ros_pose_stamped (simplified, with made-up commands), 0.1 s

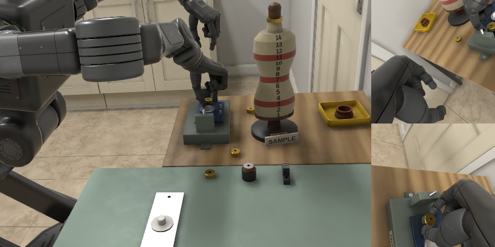R 465 34 61, 0 0 -100, 64 77 0, 9, tips 15 30 125, 15 65 126, 7 43 74, -10 40 66, -22 39 59. L 450 246 138, 0 0 -100, -86 51 0, 18, tips 15 -24 125, 16 -70 126, 6 -44 74, -10 -41 66, -22 -39 60. Base. Camera 559 -919 518, -15 86 -48, 99 11 -10
right_pose: {position: {x: 0.4648, y: 0.0343, z: 0.0607}, orientation: {x: 0.340, y: 0.940, z: -0.002, w: 0.000}}
right_gripper: {position: 0.0089}
right_thumb: {thumb_x: 0.0151, thumb_y: 0.0303, thumb_z: 0.1246}
right_index: {index_x: 0.0151, index_y: 0.0654, index_z: 0.1259}
right_middle: {middle_x: 0.0066, middle_y: 0.0431, middle_z: 0.0738}
right_ring: {ring_x: -0.0104, ring_y: 0.0402, ring_z: 0.0660}
right_little: {little_x: -0.0216, little_y: 0.0390, little_z: 0.0593}
left_pose: {position: {x: 0.4498, y: 0.2457, z: 0.1376}, orientation: {x: 0.496, y: -0.868, z: 0.000, w: 0.001}}
left_gripper: {position: 0.0182}
left_thumb: {thumb_x: 0.0150, thumb_y: -0.0237, thumb_z: 0.1245}
left_index: {index_x: 0.0155, index_y: -0.0703, index_z: 0.1258}
left_middle: {middle_x: 0.0059, middle_y: -0.0437, middle_z: 0.0738}
left_ring: {ring_x: -0.0099, ring_y: -0.0407, ring_z: 0.0663}
left_little: {little_x: -0.0216, little_y: -0.0389, little_z: 0.0597}
base: {forward: 0.0000, left: 0.0000, turn_left: 0.000}

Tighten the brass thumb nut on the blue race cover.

right_pose: {position: {x: 0.4649, y: 0.0347, z: 0.0606}, orientation: {x: 0.475, y: 0.880, z: -0.003, w: 0.000}}
right_gripper: {position: 0.0000}
right_thumb: {thumb_x: 0.0161, thumb_y: 0.0403, thumb_z: 0.1216}
right_index: {index_x: 0.0171, index_y: 0.0514, index_z: 0.1219}
right_middle: {middle_x: 0.0066, middle_y: 0.0431, middle_z: 0.0708}
right_ring: {ring_x: -0.0104, ring_y: 0.0402, ring_z: 0.0630}
right_little: {little_x: -0.0206, little_y: 0.0390, little_z: 0.0573}
left_pose: {position: {x: 0.4496, y: 0.2453, z: 0.1381}, orientation: {x: 0.496, y: -0.868, z: 0.000, w: 0.001}}
left_gripper: {position: 0.0179}
left_thumb: {thumb_x: 0.0152, thumb_y: -0.0239, thumb_z: 0.1245}
left_index: {index_x: 0.0154, index_y: -0.0698, index_z: 0.1258}
left_middle: {middle_x: 0.0058, middle_y: -0.0438, middle_z: 0.0741}
left_ring: {ring_x: -0.0100, ring_y: -0.0408, ring_z: 0.0663}
left_little: {little_x: -0.0213, little_y: -0.0389, little_z: 0.0597}
base: {forward: -0.0002, left: -0.0003, turn_left: 0.000}
